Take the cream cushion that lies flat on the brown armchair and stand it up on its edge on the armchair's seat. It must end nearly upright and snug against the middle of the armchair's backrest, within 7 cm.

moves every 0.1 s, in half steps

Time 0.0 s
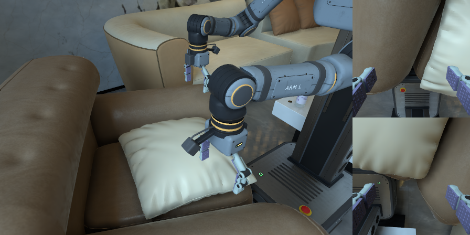C536 R520603446500600500447500585106e577558503 L524605337500600500447500585106e602548361

R502498499 L502498499
R504502499497500499500 L504498494502500499500
R508510497495500498500 L506498485504500501500
R514522493488502496500 L510496469509498501500
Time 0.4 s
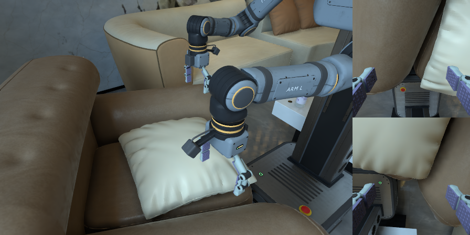C536 R521605445501600498448503585106e577558503 L524605335500600502448499585106e602548360

R521534488480504492500 L515494452513496500500
R527546486473506488500 L520492436517494500500
R531554487468508488500 L523490426517494500500
R535556486466510486500 L523488431513496502500
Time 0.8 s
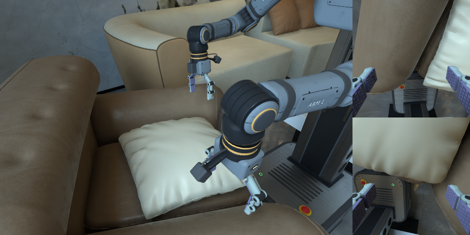C536 R525614443508598481452520585106e580554509 L527604323500599511445491583106e602545350

R538552487466514486500 L519488445509498501500
R538548489464516487500 L514492466503498501500
R537546491464518487500 L507492483498500501500
R534544495464520489500 L505496496496500501500
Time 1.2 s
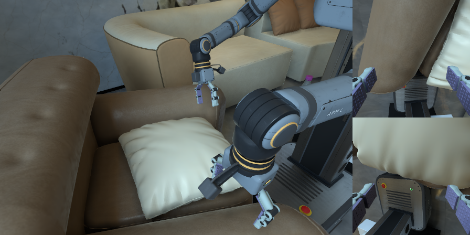C536 R531622441512591462461540583106e584551514 L529603317499599514444489582106e603544345

R532540495465522491500
R533538497468524492500
R533536497468524494500
R530536500468526494500
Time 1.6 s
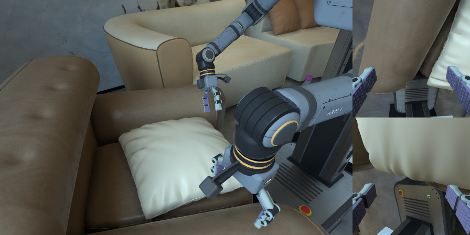C536 R538631440510579439477561576106e590549517 L529603317499599512444489582106e603544345

R528536501469528496500
R526536502472530497500
R524536502474530498500
R522534503475530500500
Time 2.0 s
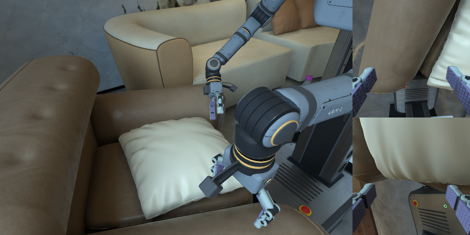C536 R542638440498566425492575566106e599552517 L529603318499599512444489582106e603544345

R523534505477532500500
R521536505477532500500
R521538505477534500500
R518538504479534501500
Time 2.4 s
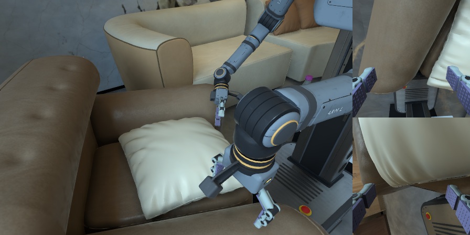C536 R546645441482554418505584554106e608557512 L529603318499599512444489582106e603544345

R516538505482534502500
R516538505482534502500
R514538504481536500500
R514536504484534501500
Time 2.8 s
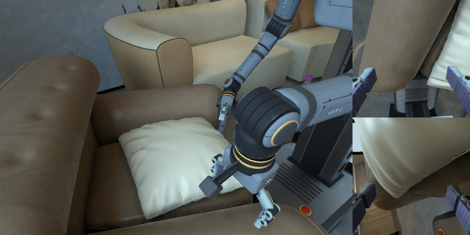C536 R548651442466545417514589543106e615562505 L529603317499599512444489582106e603544345

R512530504487532500500
R510524503490524501500
R508518504494518500500
R505510502498510501500
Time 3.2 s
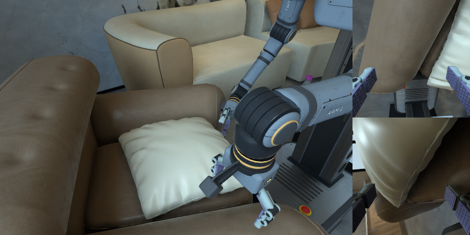C536 R550657443451538422520592533105e619566498 L529603317499599512444489582106e603544345

R503504501500506500500
hold
R502498499
hold
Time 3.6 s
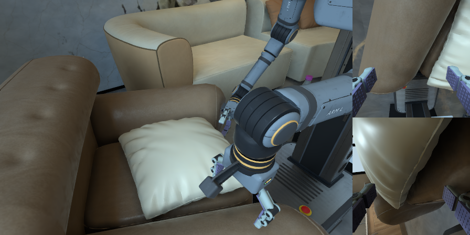C536 R550657443450538423521592532105e619566498 L529603317499599512444489582106e603544345

hold
hold
hold
R502496499 L504496501
hold
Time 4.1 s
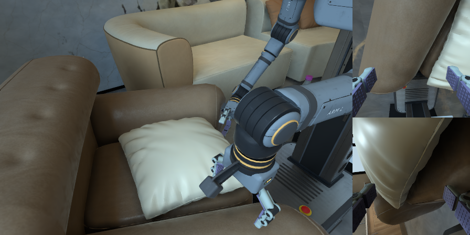C536 R550657442450538423521592532105e620566498 L529603317499599512444489582106e603544345

hold
hold
R499500498
R491500493
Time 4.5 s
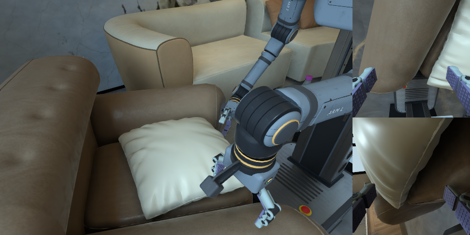C536 R550657442450539423521592532105e620566498 L530603318499599512444489582106e604545345

R480498484
R465496472
R456496464
R451496462
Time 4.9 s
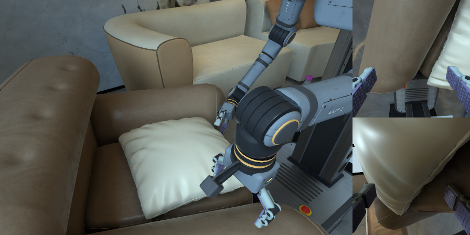C536 R543657437450538422521592532106e617568495 L530603318499599512444489582106e604545345

R452496464
R457496468
R463498473
R471498478
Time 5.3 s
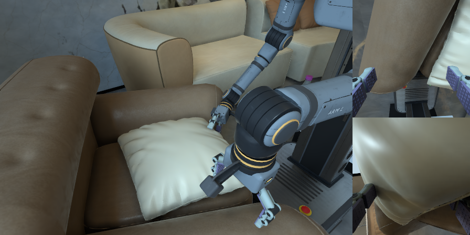C536 R536656432450538422521592532106e612570492 L530602318499599512444489582106e604545345

R477498483
R486498490500500500500
hold
hold
R500500500500500500460
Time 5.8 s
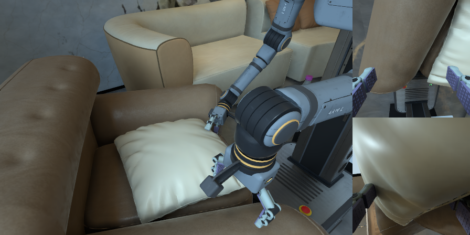C536 R533656430450538422521593532106e610571490 L530603318499599512444489582106e604545345

R500498500500500500460
R500498500500500500460
R500498500500500500460
R500500500502500499460
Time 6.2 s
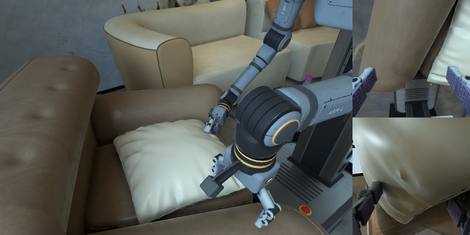C536 R533656430450537422520593531085e610571490 L530602318499599512444489582106e604545345

R500502500501500497460
R500504500501500497490
R499504498501500497490
R499504498502500499490
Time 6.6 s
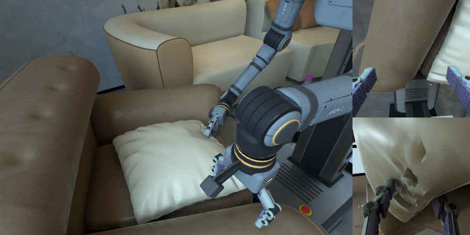C536 R533656430450537422520593531062e610571490 L530603318499599512444489582106e604545345

R500504500501500497490
R500502500503500497490
R500502500503500497490
R500502500502500499490
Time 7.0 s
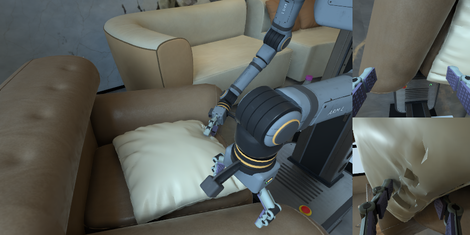C536 R533656430450537422520593531060e610571490 L530602318499599512444489582106e604545345

R500502500502500499490
R500500500501500497490
R501500497501500497490
R502500499501502497490
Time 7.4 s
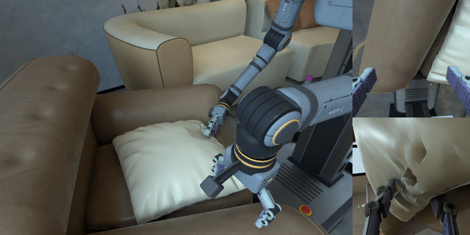C536 R533655430450537422520593531052e610571490 L530602318499599512444489582106e604545345

R502502499502502499490
R500502500502500499490
R500502500501500497490
R500502500501500497490
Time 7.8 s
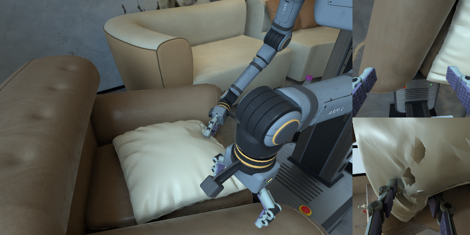C536 R533655430449537422520593531046e610571490 L530602318499599512444489582106e604545345

R500502500501500497490
R502500499502500499490
R502492499501500497490
R502482499500498494490
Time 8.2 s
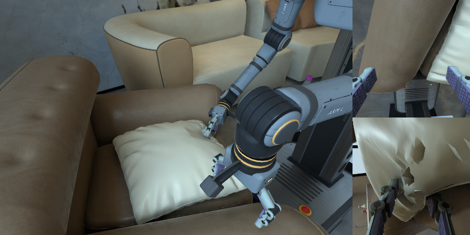C536 R533655430450537422520593531041e611571491 L530602318499599512444489582106e604545345

R503466501498496488490
R507448502494496483500
R511432502494494477500
R513418500493494473500
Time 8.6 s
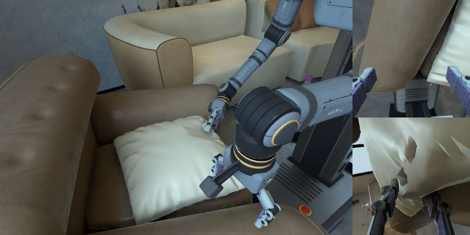C536 R534647430455540420529591530040e613567498 L529603317499599512444489582106e604545345

R512412498493494468500
R509410497495494466500
R504414494496494465500
R501416491500494464500
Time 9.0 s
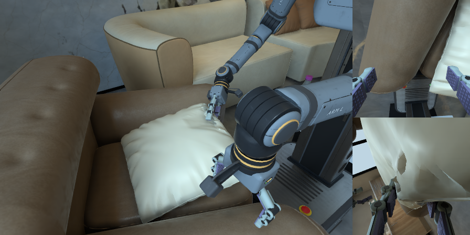C536 R535631430468547418547583530040e609556512 L529602318499599512444489582106e604545345

R494422487502492463500
R489426487506490462500
R483436489508492468500
R482446491510494473500
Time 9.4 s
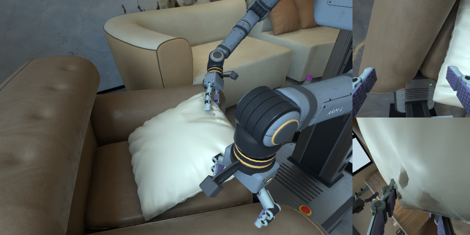C536 R533619428483555418561571535040e595545521 L529603318499599512444489582106e604545345

R485460494508496480500
R489472498507498485500
hold
hold
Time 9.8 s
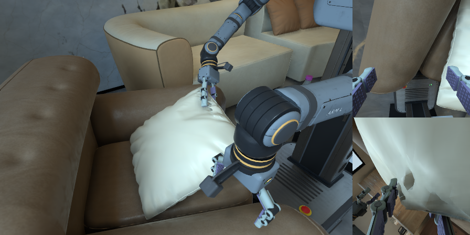C536 R530613427492561421568561540040e587540523 L529603318499599512444489582106e604545345

R503496501
hold
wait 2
R495490498501500497500
R486482496502498495500
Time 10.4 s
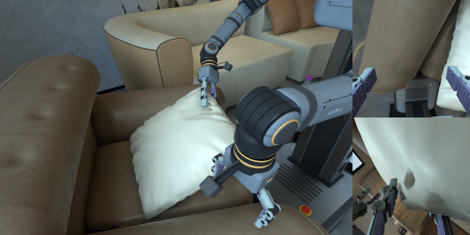C536 R530612427492561421569561540040e586540523 L529603318499599512444489582106e604545345

R470468493503498490500
R458458489503500484500
R443446488505502479500
R433440489509504478500
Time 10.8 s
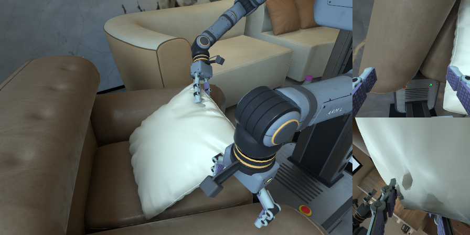C536 R522606426498563422574553542040e580541520 L529603318499599512444489582106e604545345

R425436492512506475500
R423438491514508474500
R418444490516512473500
R416448491517512475500
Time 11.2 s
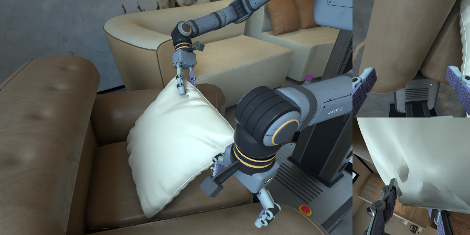C536 R508595424507569428583536542040e571547511 L529603318499599512444489582106e604545345

R414452490517514475500
R411456488516514478500
R410462484516514480500
R411466482516516480500
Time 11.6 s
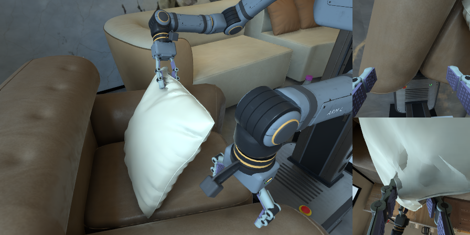C536 R491587423513574434591518538040e559553492 L529603318499599512444489582106e604545345

R411468480516518484500
R410472478515520488500
R408478479514520493500
R407482477515522499500
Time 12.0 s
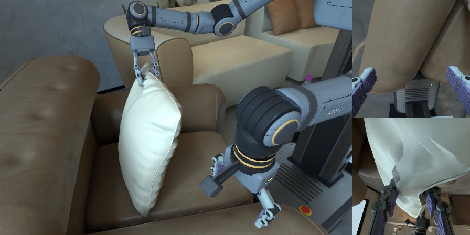C536 R474582419514578439595505529039e545547472 L529603317499599512444489582106e604545346

R406488479515526507490
R406494479516528516500
R407500483517526524500
R410502484518524528490
